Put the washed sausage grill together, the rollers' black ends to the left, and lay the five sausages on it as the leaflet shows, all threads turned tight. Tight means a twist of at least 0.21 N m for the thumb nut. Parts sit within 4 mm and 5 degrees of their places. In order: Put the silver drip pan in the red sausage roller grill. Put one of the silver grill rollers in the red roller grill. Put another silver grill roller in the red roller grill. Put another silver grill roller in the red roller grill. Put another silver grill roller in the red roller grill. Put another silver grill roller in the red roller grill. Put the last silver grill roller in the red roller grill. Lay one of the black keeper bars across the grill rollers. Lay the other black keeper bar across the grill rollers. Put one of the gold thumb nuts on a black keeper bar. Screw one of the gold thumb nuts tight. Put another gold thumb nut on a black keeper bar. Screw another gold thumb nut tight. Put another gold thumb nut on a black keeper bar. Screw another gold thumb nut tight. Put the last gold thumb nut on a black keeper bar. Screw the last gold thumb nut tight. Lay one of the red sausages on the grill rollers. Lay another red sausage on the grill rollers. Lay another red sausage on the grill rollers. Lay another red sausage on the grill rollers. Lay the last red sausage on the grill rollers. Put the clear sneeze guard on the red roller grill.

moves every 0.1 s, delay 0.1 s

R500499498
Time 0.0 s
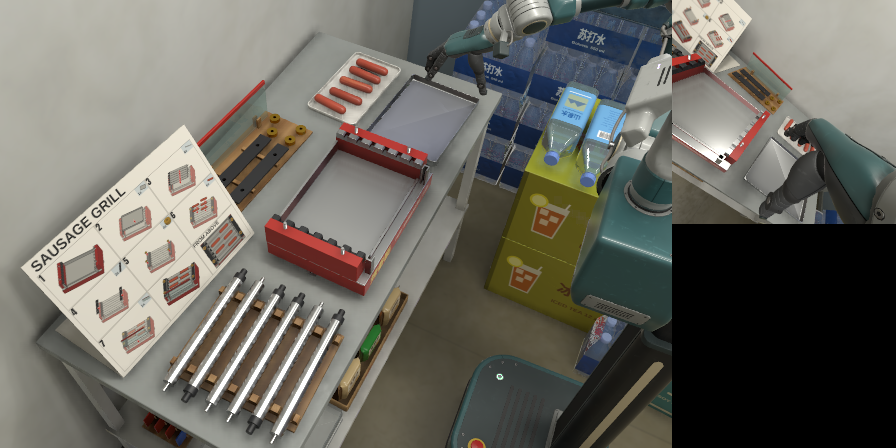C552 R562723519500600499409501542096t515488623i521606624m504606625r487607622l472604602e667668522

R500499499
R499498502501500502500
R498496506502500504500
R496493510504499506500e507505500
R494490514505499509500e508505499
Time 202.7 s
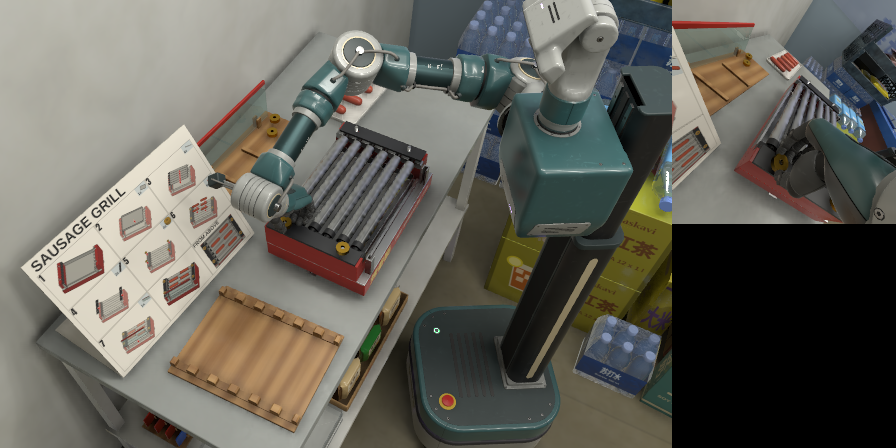C552 R474765459500600500548500588018t510530624i521564625m504563625r487559622l473560609e508694499

R501498500500518500500t515524491i499486495m501496498
hold
Rt518524492
R501499500
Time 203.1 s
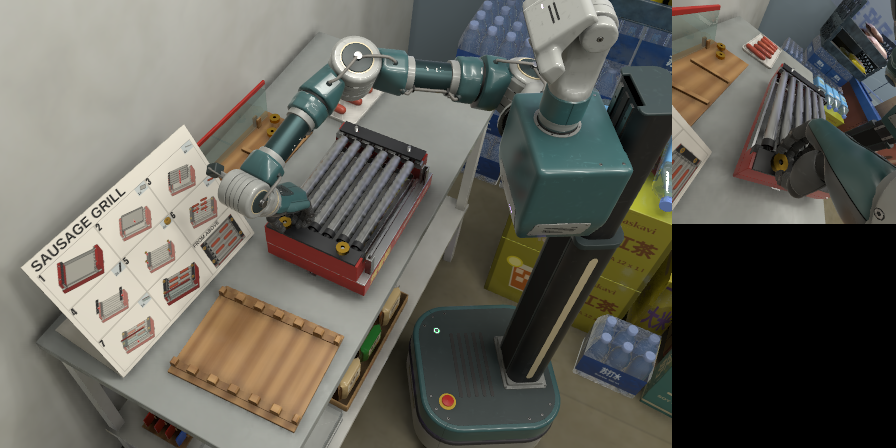C552 R474765458500600501564499577017t509531624i523564625m504562625r487559622l473560609e508696498

hold
Rt510514496i498492497m500498499
Rt501501500i500499500m500499500
Rt500499500i500501500m500501500r500501500l500501500
Rt501498500i500502500m500502500r500502500l500502500
Rt502498500i500502500m500503500r500503500l500503500
Rt502498500i500503500m500503500r500504500l500504500
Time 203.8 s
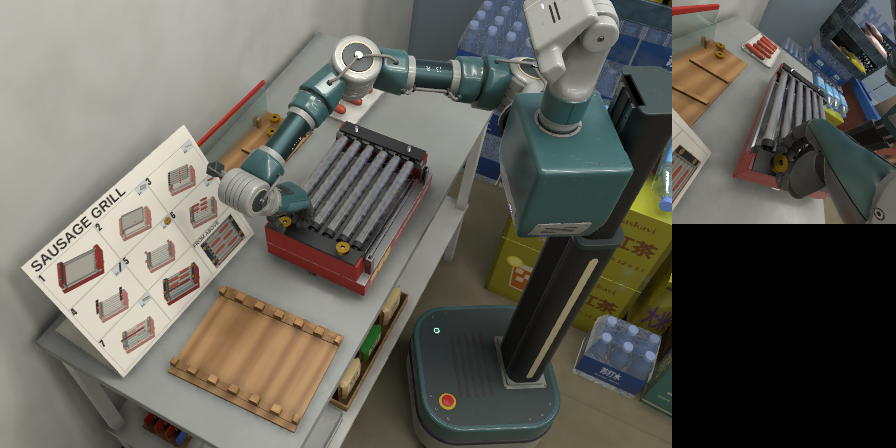C552 R474765459500600500564499577022t508528624i523566625m504564625r487560622l473562609e508696498

Rt504492500i500507500m500508500r500512500l500512500
Rt506491500i499506500r500512500l500512500
Rt505494500r500509500
Rt503499500i499501500
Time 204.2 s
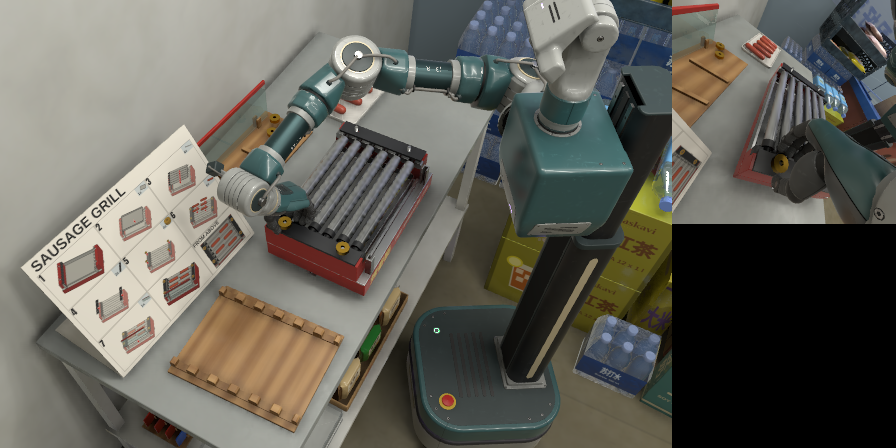C552 R473765459500600500565500576037t513520624i522573625m504572625r487572622l473573610e508696498

Ri499500500
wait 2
R501495499
R501491499
R501484499
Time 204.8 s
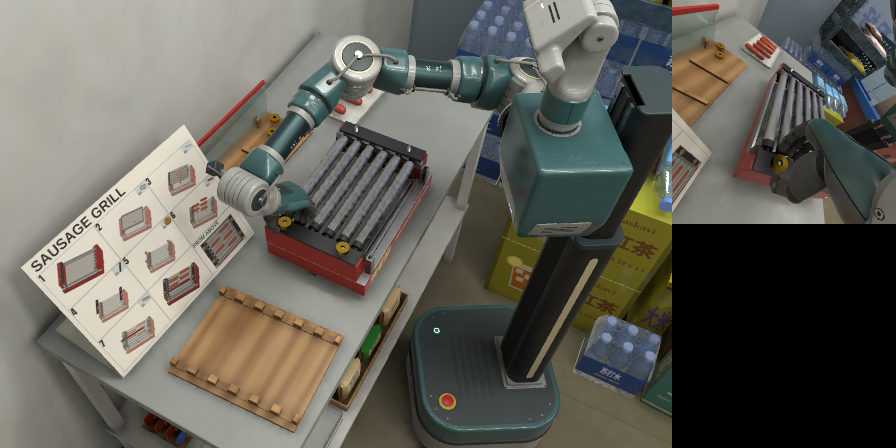C552 R473763459500600500564500576037t515521624i521573625m504572625r487574622l473575609e508696498

R501481499
R500481499
R500486499
R501493499499500500500
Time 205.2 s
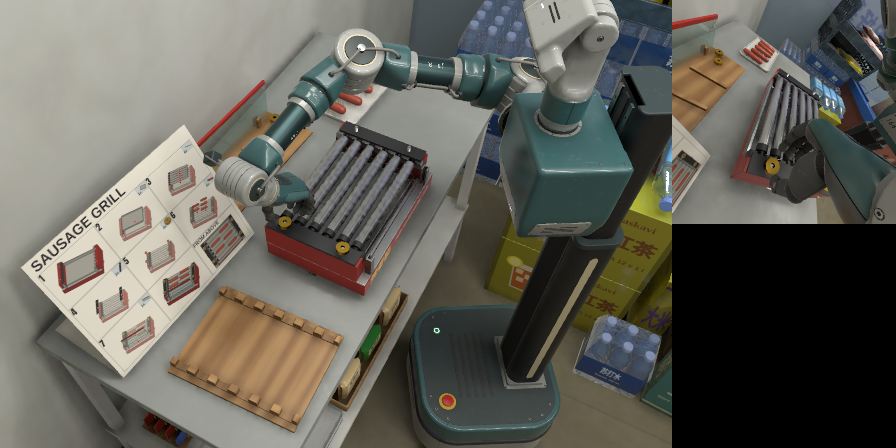C552 R473756459500600500564500576037t515521624i521573625m504572625r487574622l473575609e508692498

hold
R501499499
R501499499
hold
B497497495
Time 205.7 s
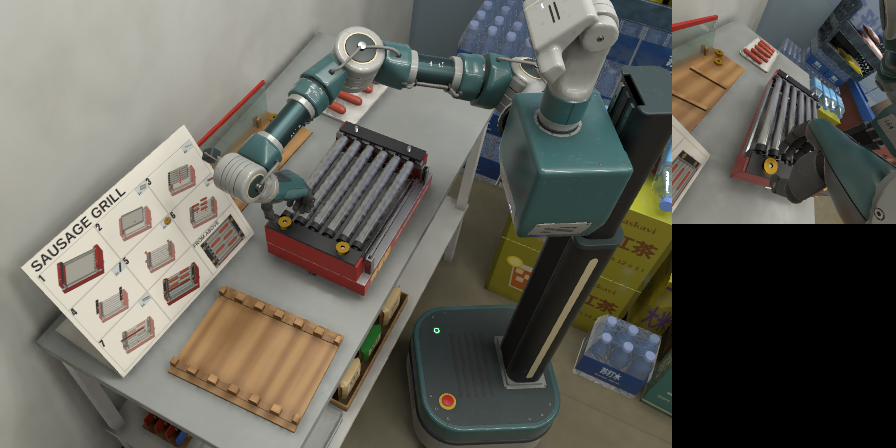C552 R473756458501600499564500576037t515521624i521573625m504572625r487574622l473575609e509692499

B489488481
B477477462
B468468448
B466466445
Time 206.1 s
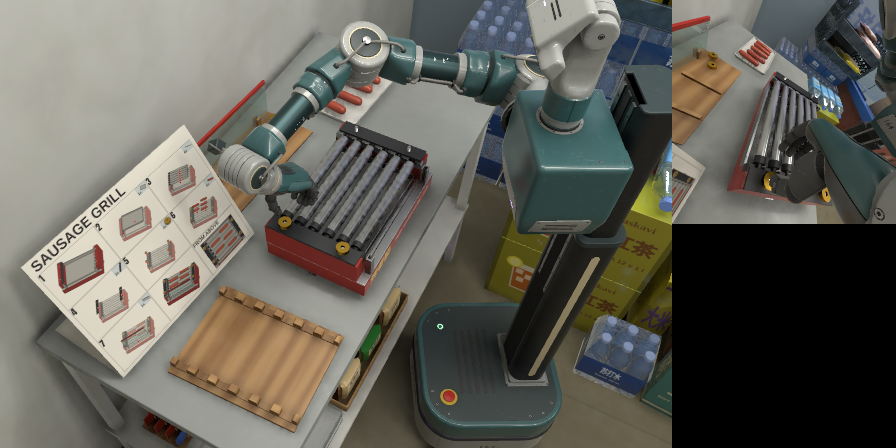C552 R476756468501600500568499573037t515521624i521573625m504572625r487574622l473575609e514692508

B472471454
B483483472
hold
hold
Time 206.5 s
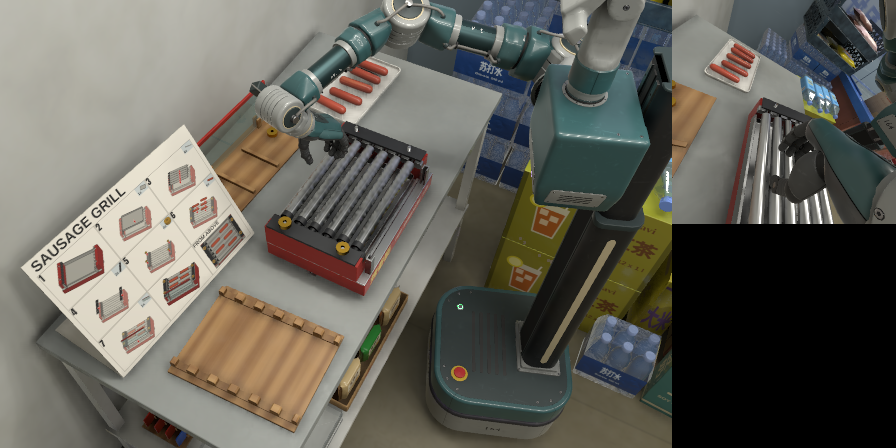C552 R492755499500600498577501564037t515521624i521573625m504573625r487574622l473575609e533692531

R499501497501500500500
hold
hold
hold
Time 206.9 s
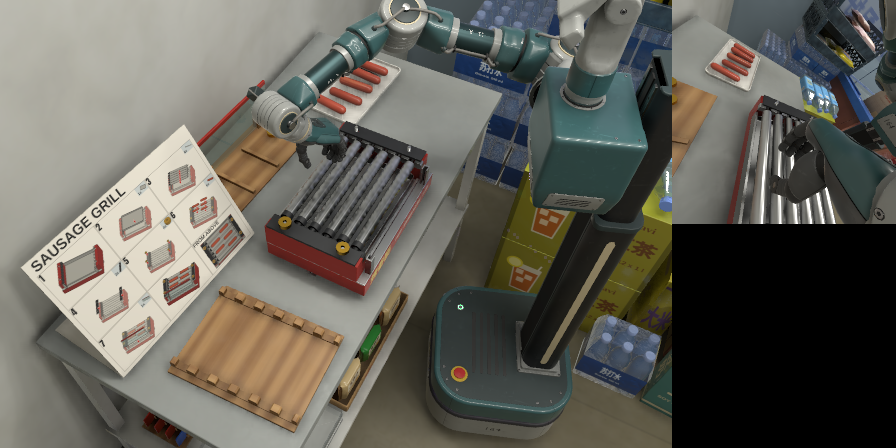C552 R490756496500600500577500564037t515521624i521573625m504573625r487574622l473575609e532692530

hold
hold
R497502505500497500500m500501500l500501500e500498498
R493505514500493500500e502494500
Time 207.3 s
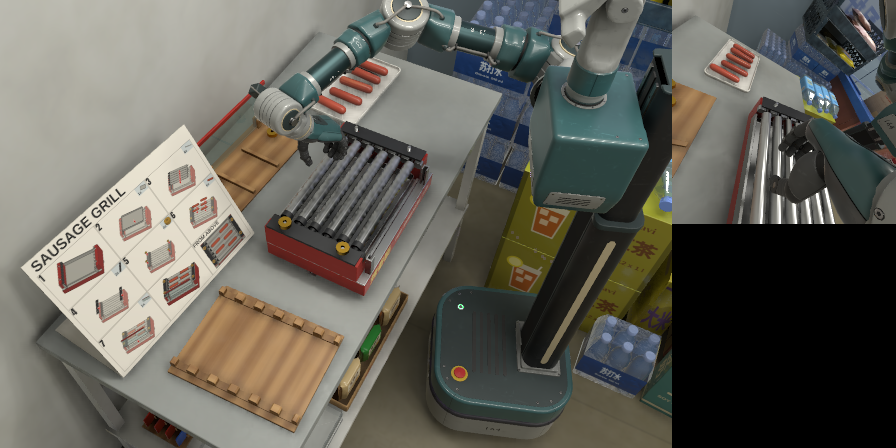C552 R490756497500600499577500564037t515521624i521573625m504573625r487574622l473575609e532692531

R486511527500487501500e501498505
R480516538500482500500e501504510
R475520546500478500500
R474521549500476501500
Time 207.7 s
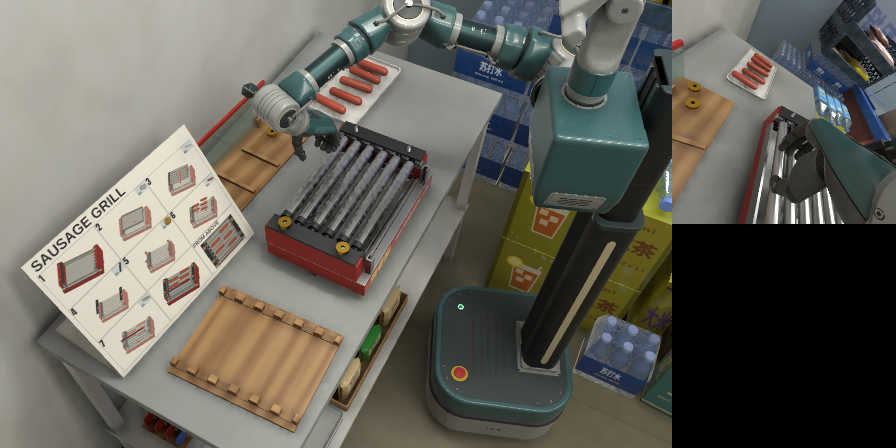C552 R485760507500600499566501575037t515521624i521573625m504573625r487574622l473576609e533691533

R474523550501476501500e502515521
R473524550501476501500
R472524550501476501500
R473524549500476501500
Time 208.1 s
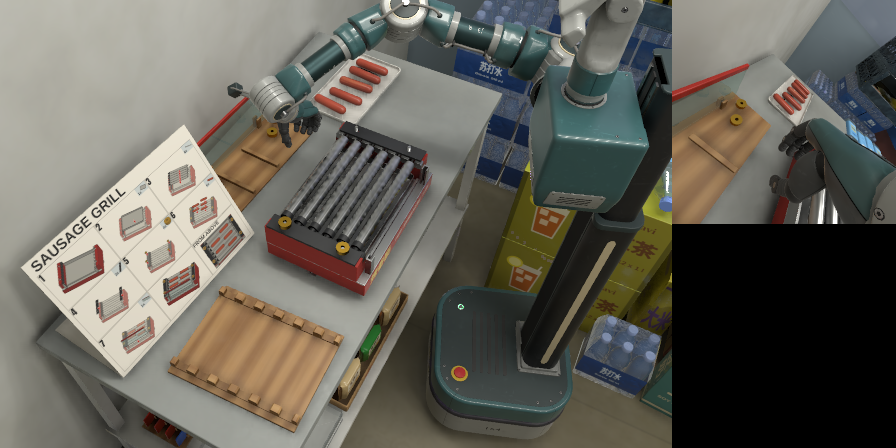C552 R474769527501600499538501593037t515521624i521573625m504573625r487574622l473576609e534696541

R474523548500477501500
R476521544501478501500
R482515534501483501500
R489510521500489501500
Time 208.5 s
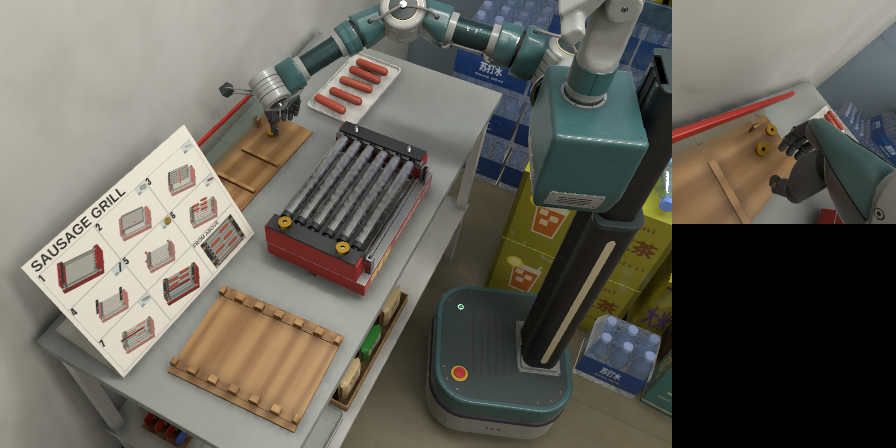C552 R462780548501600499503501600037t515521624i521573625m504573625r487574622l473576609e536702549

R495504509500495501500
hold
hold
R501500499
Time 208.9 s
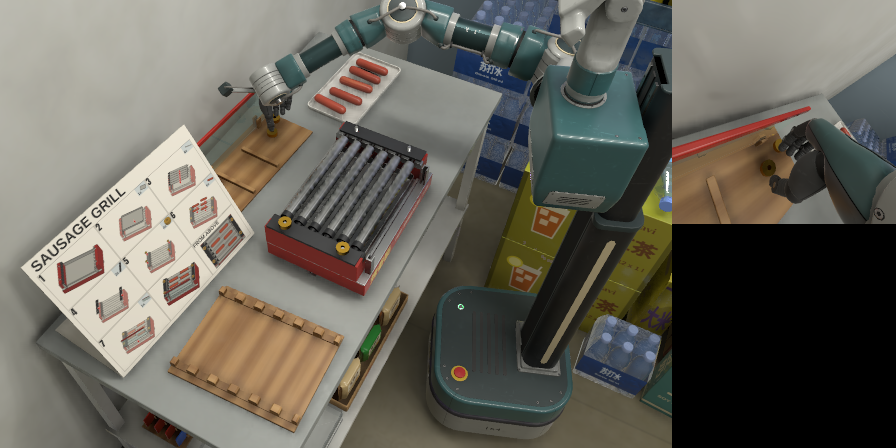C552 R459782552501600499496501600037t515521624i521573625m504573625r487574622l473576609e536703550

hold
R501500499500501500500
R501500498500503500500
R500503496501507501500
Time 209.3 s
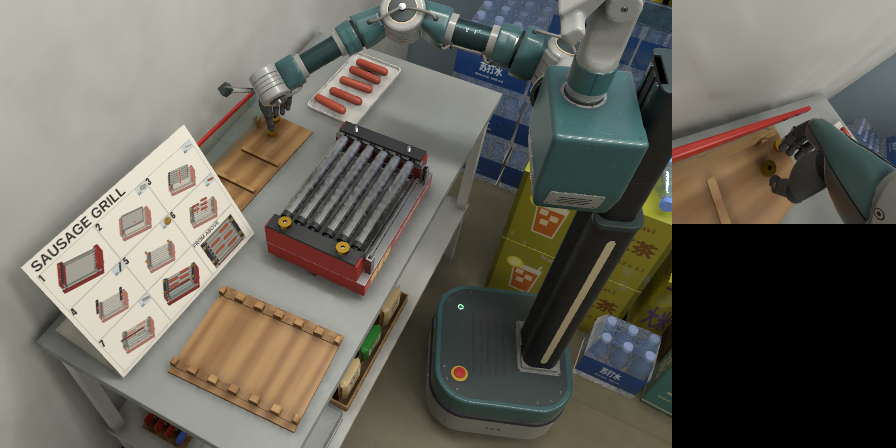C552 R459782552501600499497501600037t515521624i521573625m504573625r487574622l473576609e536703550

R500506495501511501500
R500510495501511500500e493521483
R500513497500509500500
R501515498500505500500e498522491
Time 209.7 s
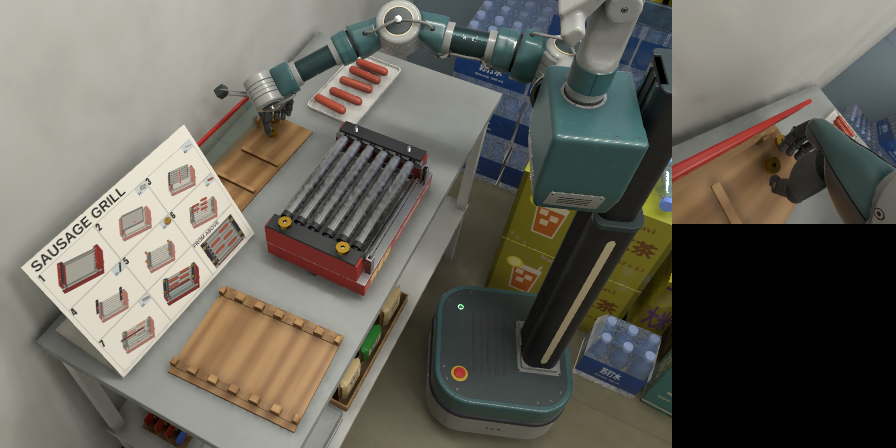C552 R459785551500600500510500599037t515521624i521573625m504573625r487574622l473576609e534708545

R501513499e498518494
R502511499
R501507499
R501503499
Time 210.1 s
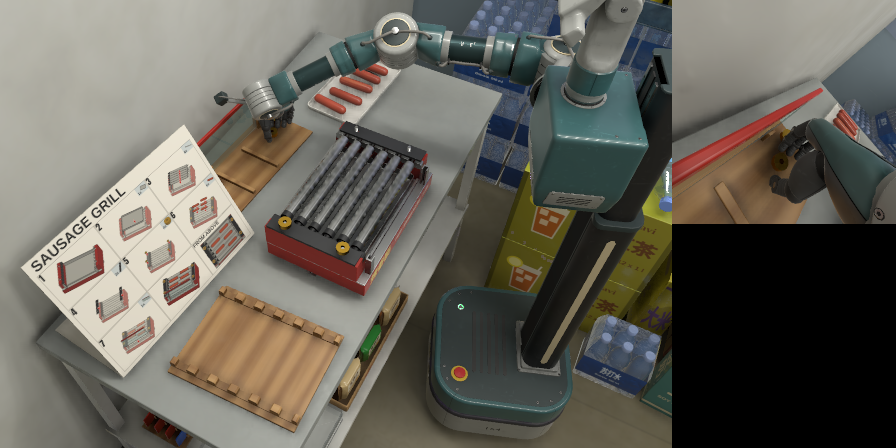C552 R459790551500600499513501599037t515521624i521573625m504573625r487574622l473576609e533714543

hold
hold
Rt500502500i500497500m500498500r500497500l500498500
Rt500507500i500492500m500492500r500491500l500493500
Rt500511500i500489500m500489500r500489500l500489500
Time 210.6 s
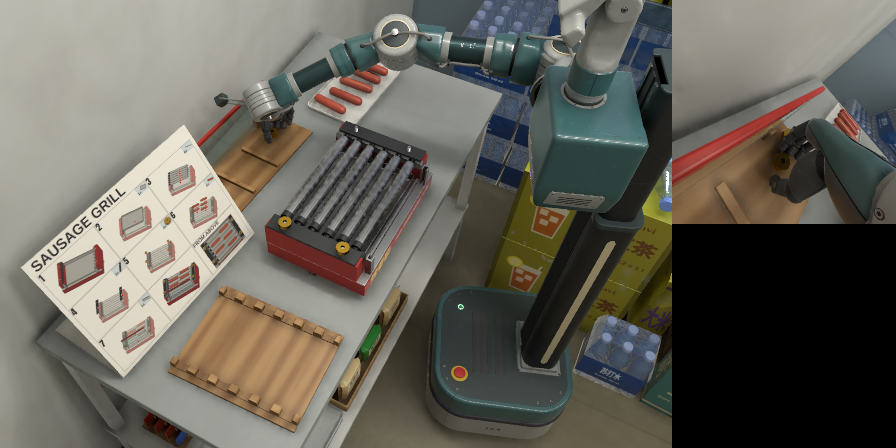C552 R458791551500600499513500599035t515522624i521571625m504572625r487572622l473575609e533715543

Rt500501500i500499500m500501500r500496500l500494500
Rt501507499i500496499m500499500r500497500l500495500
Rt502514496i499493498m500498499r500498500
Rt502520494i499489497m500493498r500496500l500497500
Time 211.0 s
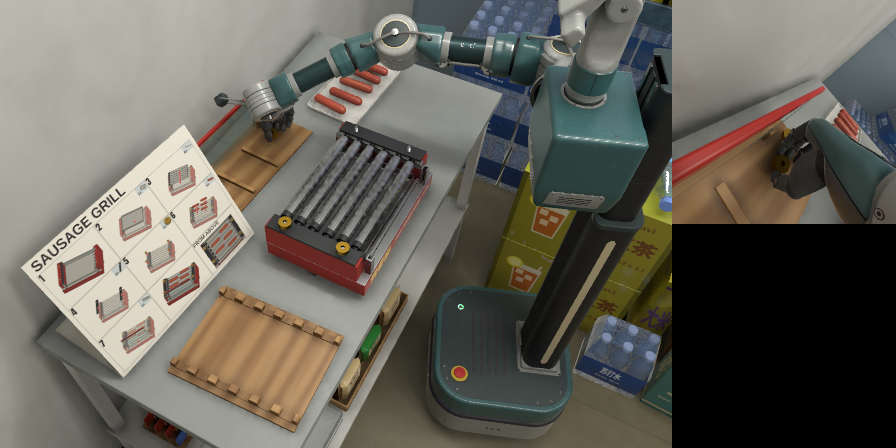C552 R458791551500600499513501599025t515527624i521566625m504569625r487565622l473567609e533715543

Rt501511497i499492498m500497499
Ri500491498m500496499l500498500
Rt500509498
hold
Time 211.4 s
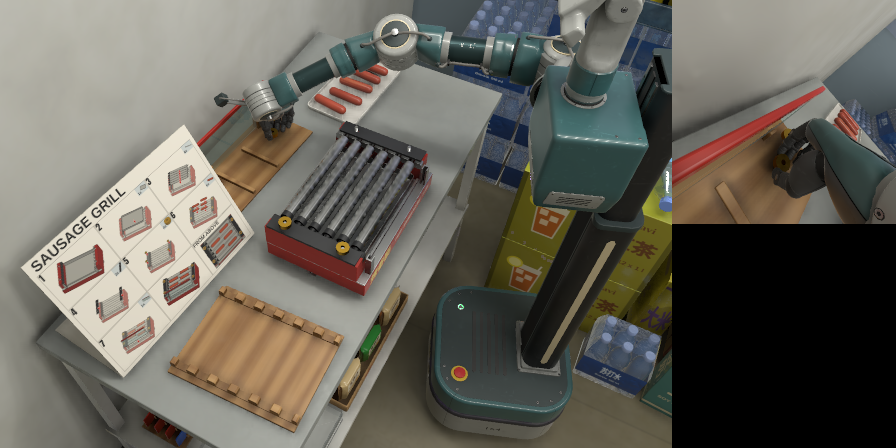C552 R458791551500600499513500599020t515531623i521565625m504566625r487561622l473563609e533715543

hold
R501499499t501512497m501496499r500499500l500499500
R501498499
R502494499
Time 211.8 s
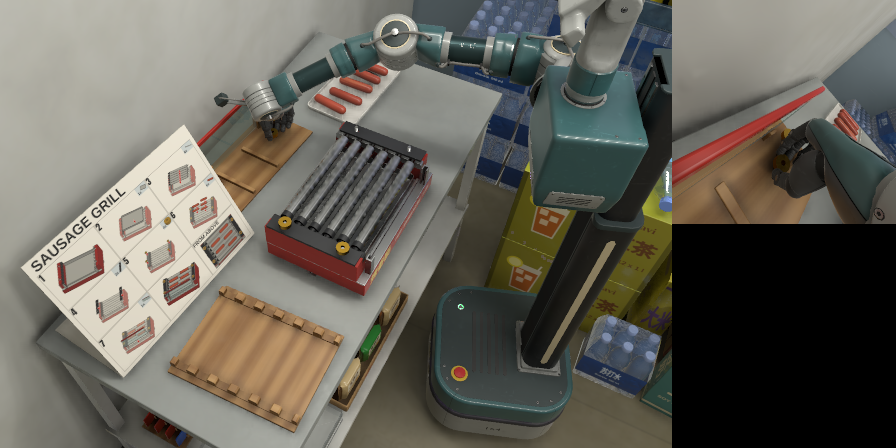C552 R458791551500600500513500599020t515530624i521564625m504566625r487560622l472562609e533715543

R503488500501500501500
R506479501501497501500
R511472502501492501500
R519471505501483500500
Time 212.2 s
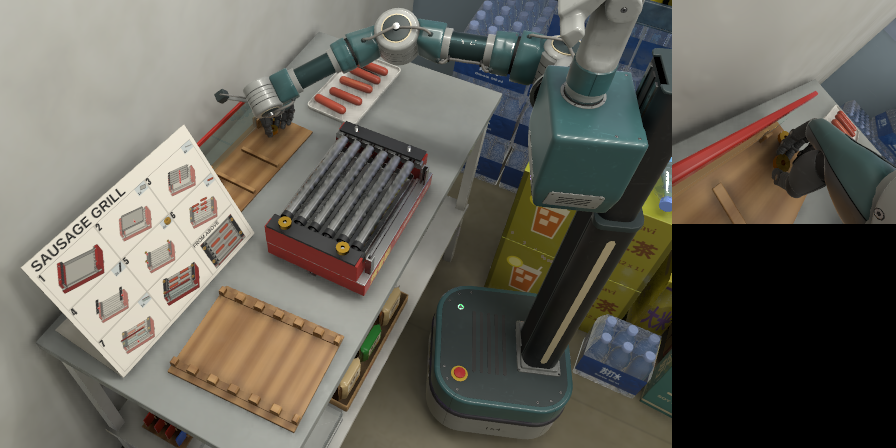C552 R459787551499600500512500599020t515530624i522564625m504566625r487560622l472562609e534711546

R527476507501476500500
R533480507500469499500t501513496i499491497m500495498r500499500
R538481506500462499500t501515496i499490497m500494498
R542481503500456499500t501517495i499489497e553482558
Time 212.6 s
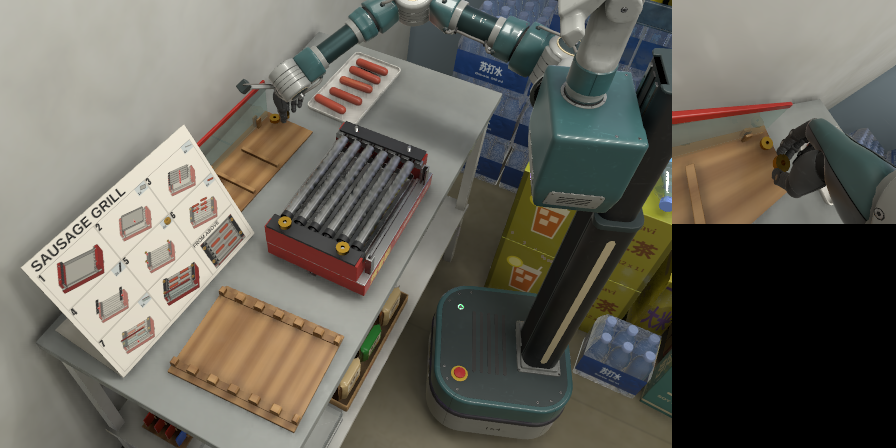C552 R468777554499600501481499598020t515530624i522564625m504566625r487560622l472562609e544698564

R545481499500452499500i499488496m500494498e561493558
R546480494500450499500
R544479487500448499500
R542479481500447499500e565511537
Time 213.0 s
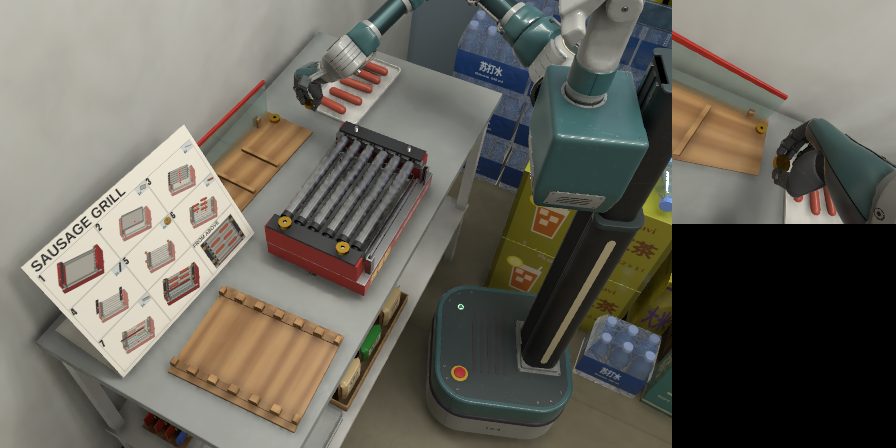C552 R488768554499600501420499560019t515531624i521564625m504566625r487559622l472562609e574693591

R540479474500447499500e556515527
R538480469500448499500e548512520
R534482464499450499500e533506511
R530485463499453499500e521502506
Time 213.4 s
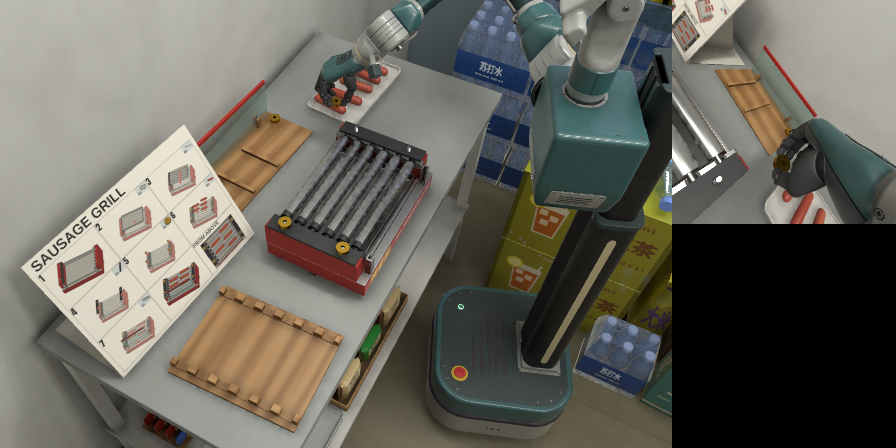C552 R502761546499600501400499500019t515531624i521564625m503566625r487559622l472562609e590696598

R522491470499463499500
R515495479499476500500
R508499489499488499500
Rt501514496i499490497
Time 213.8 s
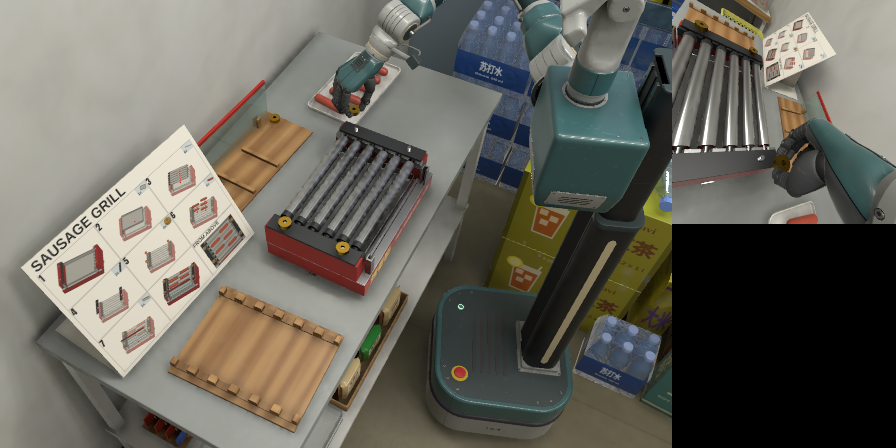C552 R512757534499600500414499448019t515531624i521564625m503566625r487559622l472562609e596697600

Rt501511497i499492498m501495499
hold
hold
R503503490
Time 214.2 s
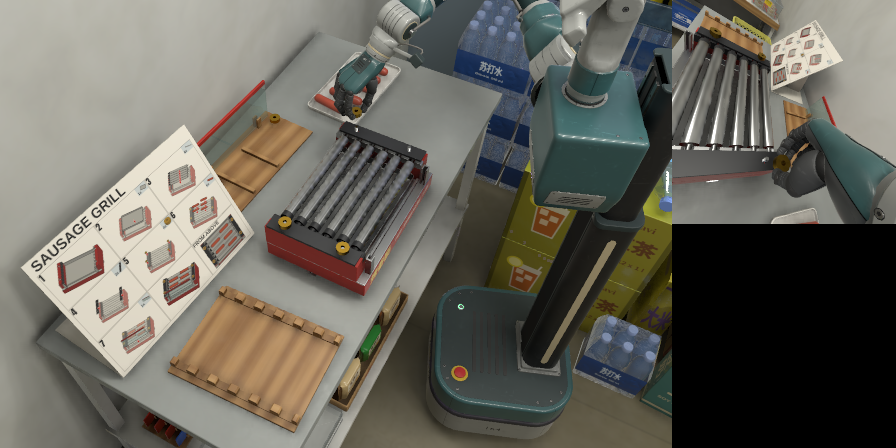C552 R512757534500600500415500447020t515530624i521564625m504566626r487559622l472562609e595697600

R505507482
R505508484
R502507493
R500506499
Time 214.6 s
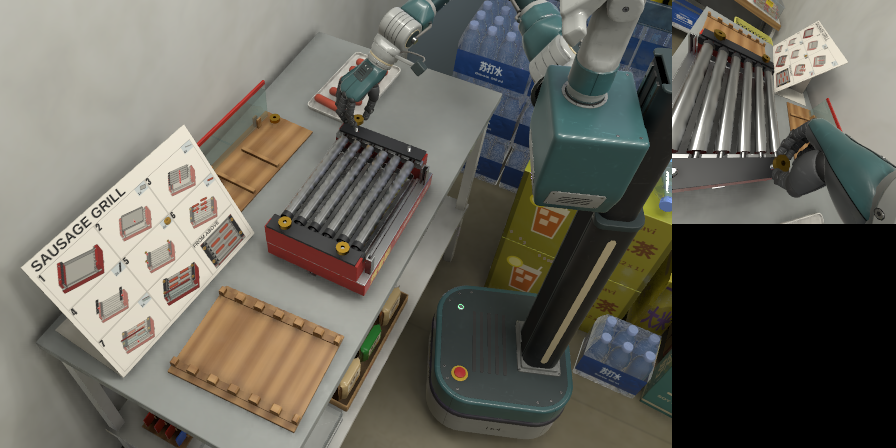C552 R514759529500600500415500447020t515530624i521564626m504566626r487559622l472562609e593697599

R498505500
R498504500
R498504499
R499504499
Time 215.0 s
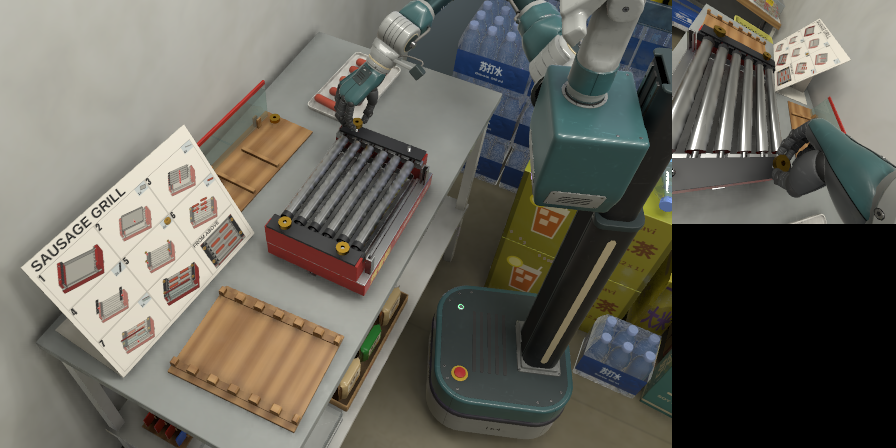C552 R513761529500600500415500447020t515530624i521564626m504566626r487559622l472562609e592697599

R501504499
hold
hold
hold
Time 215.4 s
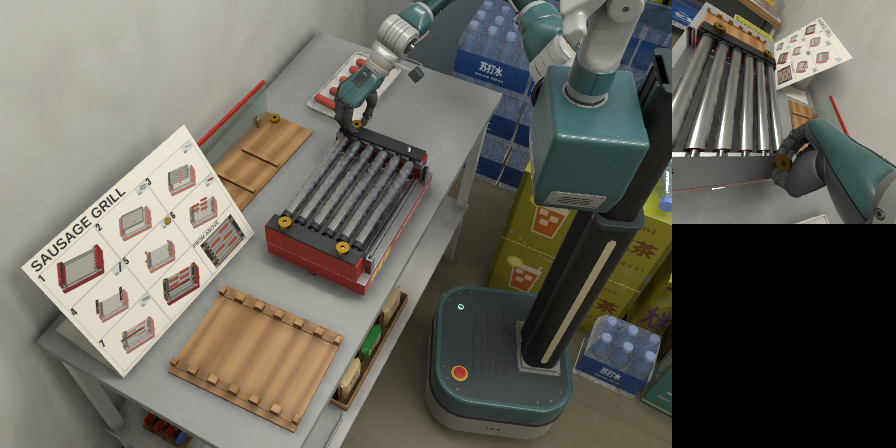C552 R513763530500600500415500447020t515530624i521564626m504566626r487559622l472562609e592698599

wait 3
R500499498
hold
Rt499512497m500495498
hold
hold
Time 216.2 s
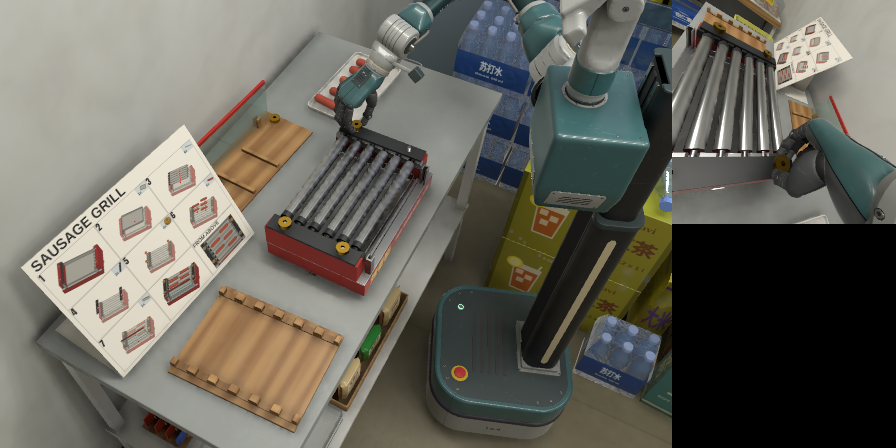C552 R513763529500600500415500447020t515530624i521564625m504565626r487559622l472562609e591698599

R501501499
R501503499501502500500
R501503499501511500500
R501502498501523500500
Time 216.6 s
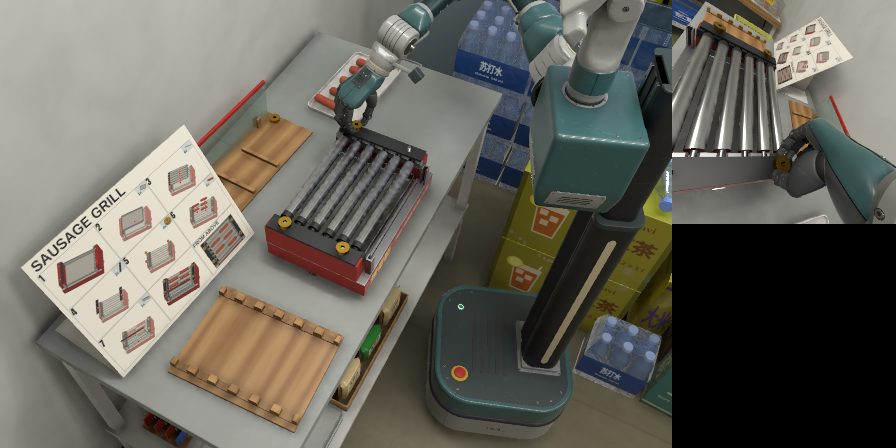C552 R513763529500600500415500448020t514529624i521563625m504565625r487559622l472562609e591698599

R500503498500535500500t502515495e488507497
R500502498500544500500t503517495i500491497m501495498
R499502499500551500500t504519494i500490497m501494498
R499502499500556500500
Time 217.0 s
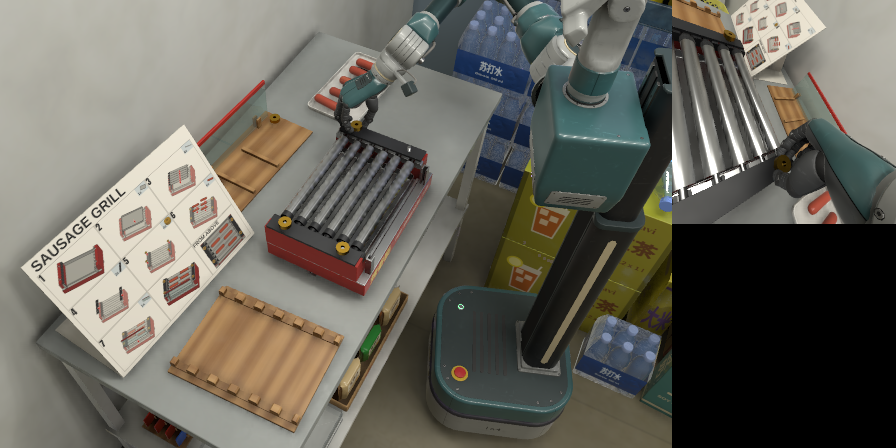C552 R512764529500600500400500497019t513530624i521563625m504566625r487559622l472562609e583698596

R499501499500559500500
R499501499501560500500
R499501499501560500500e449497464
R499501499501559500500e456488462
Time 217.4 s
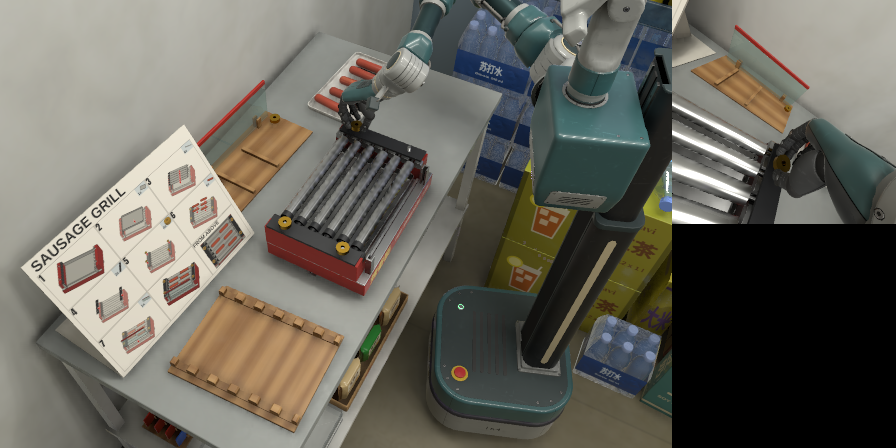C552 R512764529500600499421500562019t513530624i522563625m504566625r487559622l472562609e567697587

R500501499500559500500e463473457
R500500500500560500500e471469459
R501500500500560500500
R501500501500560499500
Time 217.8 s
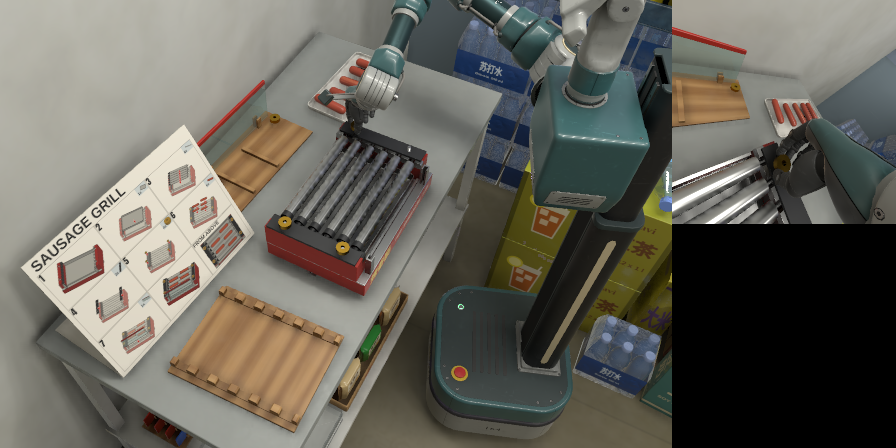C552 R511764530499600500491500600019t513531624i522563625m504566625r487559622l472562609e552689572

R502500501500559499500t505517494m500492497
R502500500500559500500
R503499500500559500500
R503499500499560500500
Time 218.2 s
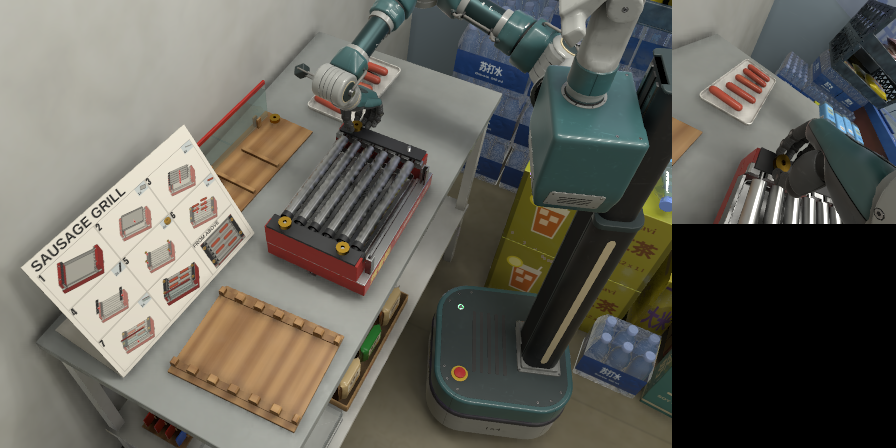C552 R511764531500600501567500574019t515531624i522564625m504566625r487559622l472562609e547692567

R503499500499559500500
R503499500499559501500e513506518
R503499499500558501500
R503499499500559500500
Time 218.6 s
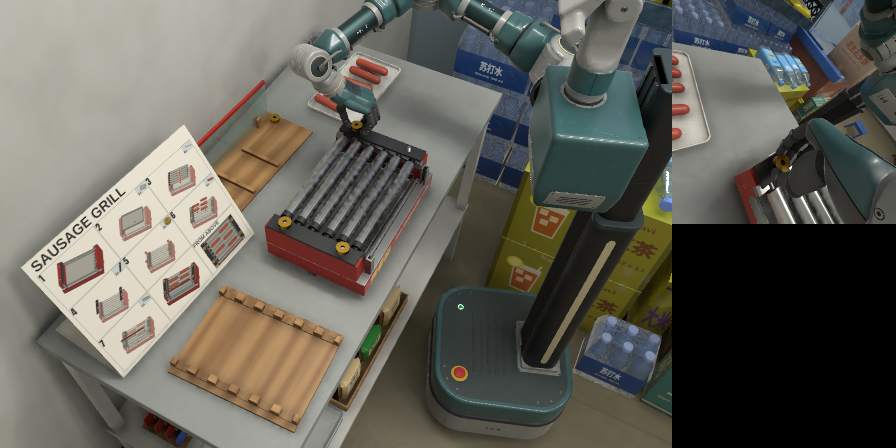C552 R512764531500600500600500501019t516530624i522564625m504565625r487559622l472562609e550696572

R503499499499559500500
R503499499499559501500
R503499498500558501500e541498531
R503499497500558501500t501518494m501495498
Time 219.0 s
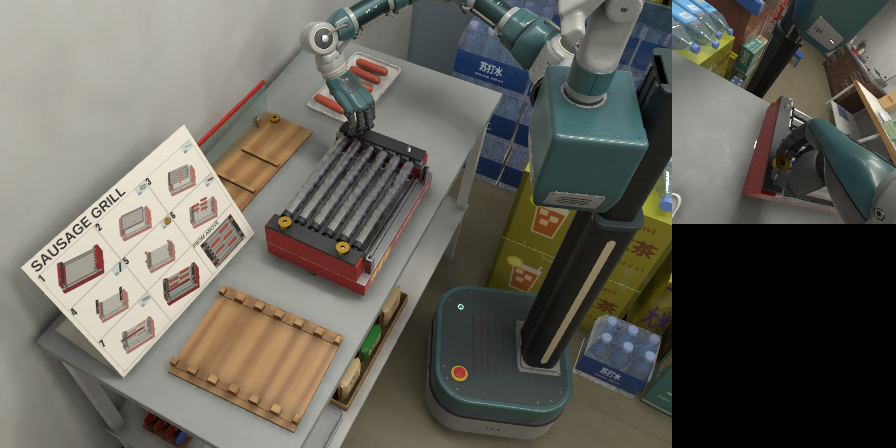C552 R512764531500600501569500428019t516530624i522563625m504565625r487559622l472562609e562698584

R502499497499551501500
R502499497499541501500
R502499497500525501500
R502499498500511501500
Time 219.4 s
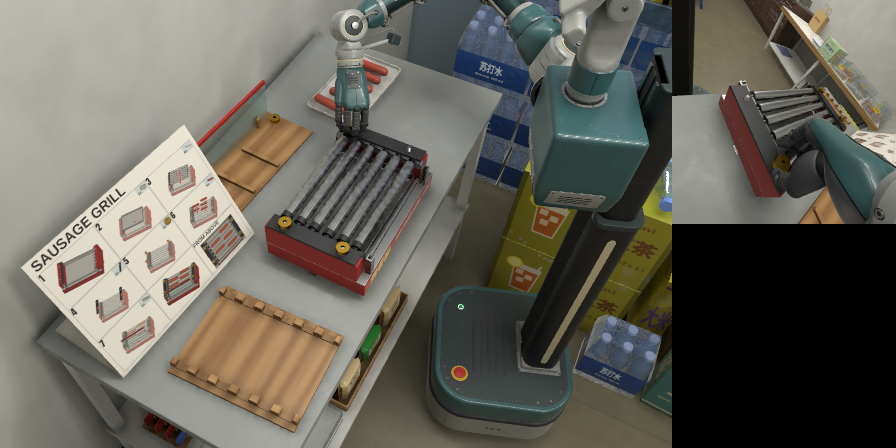C552 R513764530500600500505500400019t515530624i522563625m504566625r487559622l472562609e577697593

R501499498
hold
hold
R501499498501488500500t502513497i499493498m500495499
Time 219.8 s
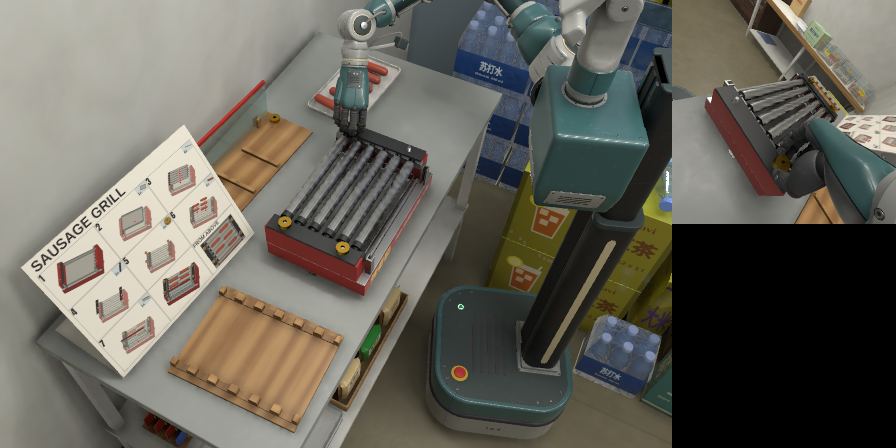C552 R513764530500600500495500400019t515530624i522563625m504566625r487559622l472562609e580697594

R501499498501475500500t500504499i500498499m500499499
R501500498501459500500t500499500i500501500m500501500r500501500l500501500
R500500498500448500500t499499500i500502500m500502500r500502500l500502500e460501476
R499500498500442500500t498498499i500503500m500503500r500503500l500503500
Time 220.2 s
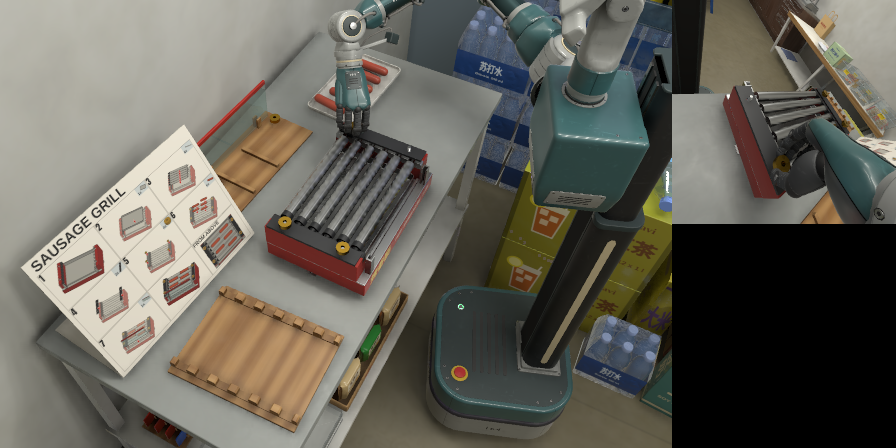C552 R513764530500600500525500403020t517529624i522563625m504566625r487559622l472562609e573698591

R498499497501441500500t498498499i500503500m500503500r500503500l500503500
R499499498501440500500t497495499i500508500m500506500r500508500l500508500
R499499498501440500500t498494500r500512500l500510500e466497467
R500500499501440500500t500495501r500509500l500509500
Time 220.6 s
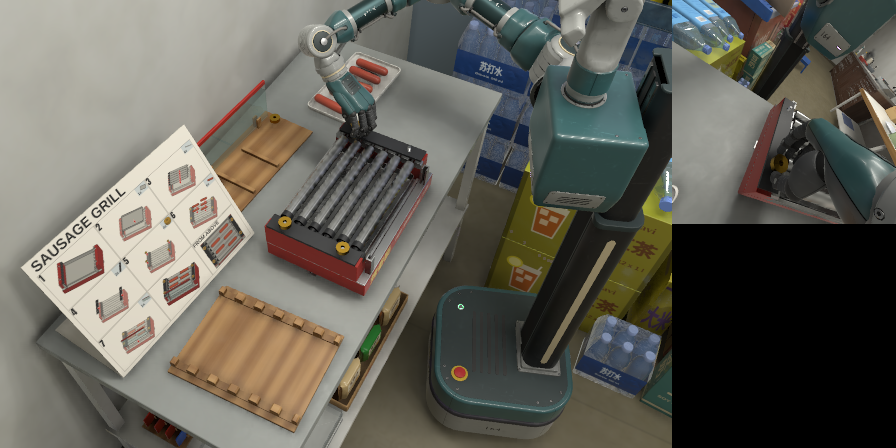C552 R512764530499600500592500460031t515524623i522569625m504571625r487566622l472568610e554697576

R501500499502440500500r500506500e479486472
R502500500502440500500r500502500e484482475
R501498499502440500500e490473477
R501499499501441499500t500501500i499500500e496475484
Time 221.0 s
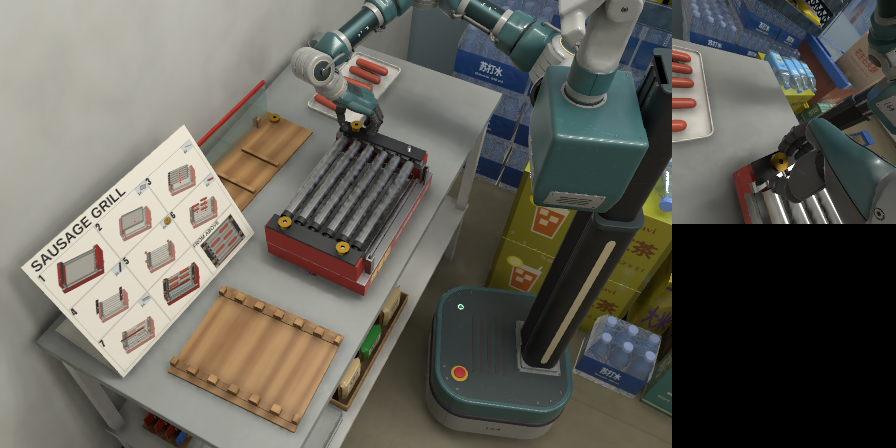C552 R512764530499600500595501530038t515520624i522573625m504573625r487573622l472575610e548693569

R501499499501441500500
R501499500501441500500
R501499500501441500500e511488508
R501499499501442500500
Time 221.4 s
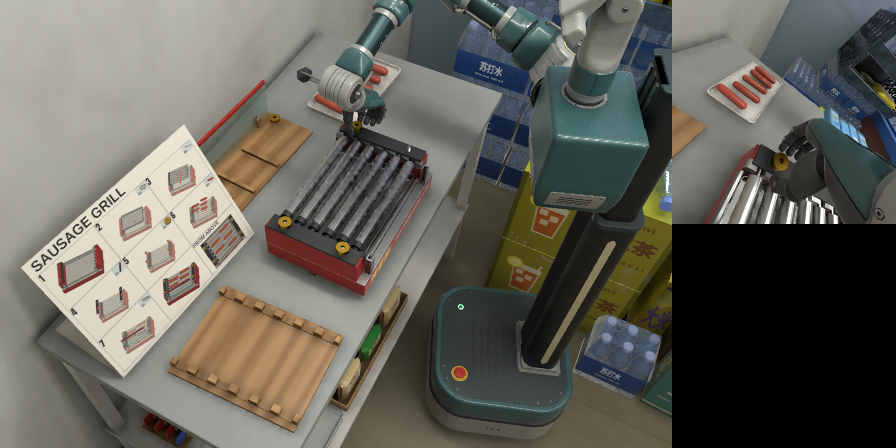C552 R512764530500600500542500591037t515521624i521573625m504573625r487574622l472575610e549685566

R501499499501442500500
R501499499501442500500
R501500499500442500500
R501500499500442500500e541511541
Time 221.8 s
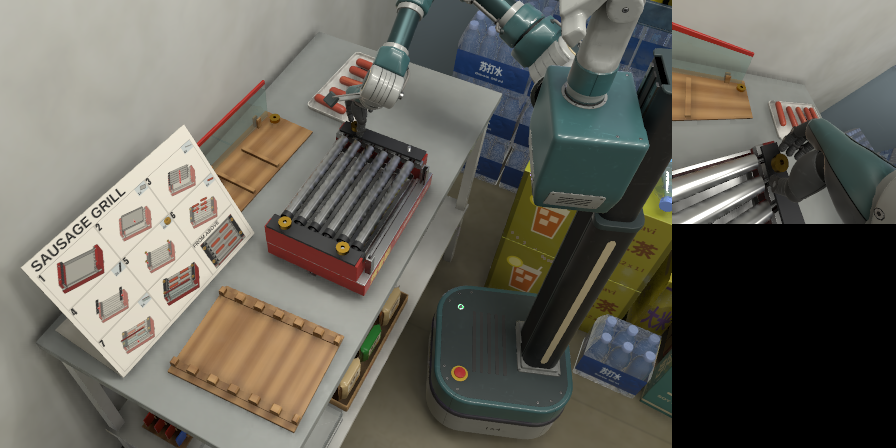C552 R512764530500600500463500593037t515521624i521573625m504573625r487574622l472575610e557681573

R501500499500441500500e549523546
R500499500500441500500
R500499500500443500500
R500499500500448501500
